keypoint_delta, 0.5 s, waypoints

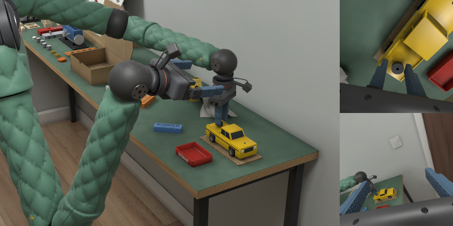R 76 493 1229, 77 20 61, 57 21 -79, 110. L 178 855 1742, 0 100 0, -56 0 -83, 33. Base. Camera 935, 0 43 90, 100 0 0

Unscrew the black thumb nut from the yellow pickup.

R500500500500500500500500500 L501501500489501508507501493 B500500500
